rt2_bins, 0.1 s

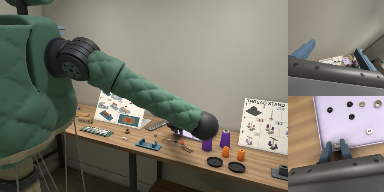R 781 -442 20, 55 -11 -83, -19 -98 0, 25. L 759 457 679, 71 -69 -13, -63 -71 33, 110. Base. Camera -615 -808 711, 87 39 -29, 41 -91 -1

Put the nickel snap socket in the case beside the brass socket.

0 128 128 128 128 128 128 255 128 128 128 128 128 128 0 128 128 128
